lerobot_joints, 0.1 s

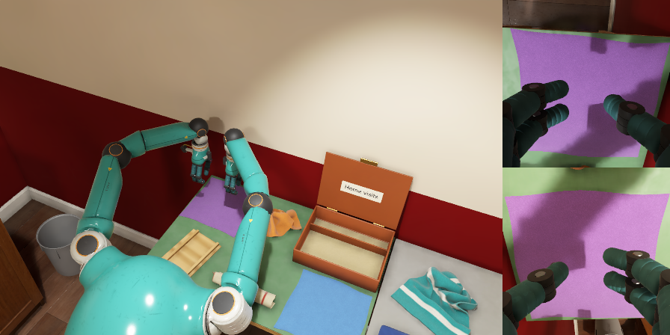R joints 137 24 -82 41 103 -97 -133, 636 22 134, 1 0 -100, -100 0 -1, 30, tips 0 -24 146, 12 22 147, -12 23 147. L joints 142 54 -100 68 -65 89 40, 633 163 137, 0 0 -100, 100 0 0, 30, tips 0 24 145, 12 -23 147, -12 -23 146. Torso joints 298. Base. Camera -461 -559 1336, 68 32 -66, 43 -90 0
{"right_j1.pos": 137.2, "right_j2.pos": 24.4, "right_j3.pos": -82.0, "right_j4.pos": 40.7, "right_j5.pos": 102.8, "right_j6.pos": -97.4, "right_j7.pos": -133.5, "right_grip.pos": 23, "right_thumb_x.pos": 0.0, "right_thumb_y.pos": -24.1, "right_thumb_z.pos": 145.5, "right_index_x.pos": 11.5, "right_index_y.pos": 22.4, "right_index_z.pos": 146.7, "right_middle_x.pos": -11.5, "right_middle_y.pos": 22.7, "right_middle_z.pos": 146.7, "left_j1.pos": 141.7, "left_j2.pos": 54.5, "left_j3.pos": -99.9, "left_j4.pos": 67.8, "left_j5.pos": -65.2, "left_j6.pos": 88.6, "left_j7.pos": 40.0, "left_grip.pos": 24, "left_thumb_x.pos": 0.0, "left_thumb_y.pos": 23.9, "left_thumb_z.pos": 145.5, "left_index_x.pos": 11.5, "left_index_y.pos": -23.1, "left_index_z.pos": 146.7, "left_middle_x.pos": -11.5, "left_middle_y.pos": -22.6, "left_middle_z.pos": 146.5, "t1.pos": 298.0, "forward.pos": 0.0, "left.pos": 0.0, "turn_left.pos": 0.0}

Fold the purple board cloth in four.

{"right_j1.pos": 136.9, "right_j2.pos": 24.4, "right_j3.pos": -82.0, "right_j4.pos": 40.9, "right_j5.pos": 102.7, "right_j6.pos": -97.1, "right_j7.pos": -133.4, "right_grip.pos": 24, "right_thumb_x.pos": 0.0, "right_thumb_y.pos": -23.7, "right_thumb_z.pos": 146.0, "right_index_x.pos": 11.5, "right_index_y.pos": 22.8, "right_index_z.pos": 146.8, "right_middle_x.pos": -11.5, "right_middle_y.pos": 23.1, "right_middle_z.pos": 146.8, "left_j1.pos": 141.4, "left_j2.pos": 54.4, "left_j3.pos": -99.9, "left_j4.pos": 67.8, "left_j5.pos": -65.3, "left_j6.pos": 88.2, "left_j7.pos": 40.0, "left_grip.pos": 24, "left_thumb_x.pos": 0.0, "left_thumb_y.pos": 23.9, "left_thumb_z.pos": 145.5, "left_index_x.pos": 11.5, "left_index_y.pos": -23.1, "left_index_z.pos": 146.2, "left_middle_x.pos": -11.5, "left_middle_y.pos": -23.4, "left_middle_z.pos": 146.2, "t1.pos": 298.0, "forward.pos": 0.1, "left.pos": 0.1, "turn_left.pos": 0.0}
